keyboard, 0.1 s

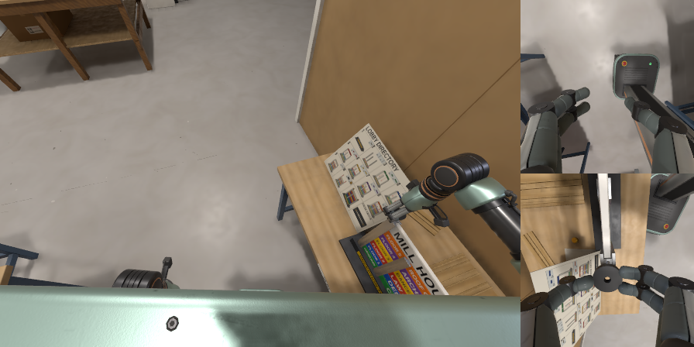R 426 601 248, 0 100 0, -96 0 -29, 30, tips 0 -26 129, 12 22 130, -12 21 130. L -250 702 35, -3 100 0, 100 3 -6, 49, tips 0 34 146, 12 -32 146, -12 -32 146. Base. Camera 942, 0 83 55, 100 0 0

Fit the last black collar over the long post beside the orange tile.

R> d1 f1 s3 x15 L> s1
